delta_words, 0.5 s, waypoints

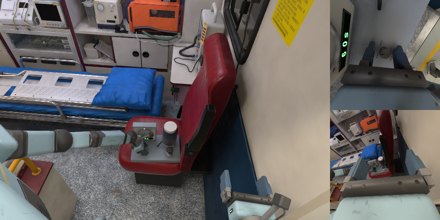R 231 528 235, 8 7 99, 99 12 -9, 94. L -90 1138 703, 44 89 8, 17 0 -98, 47. Camera 1205, 2 73 68, 100 -3 0

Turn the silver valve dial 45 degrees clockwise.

R right 0 L away 2 ccw 18
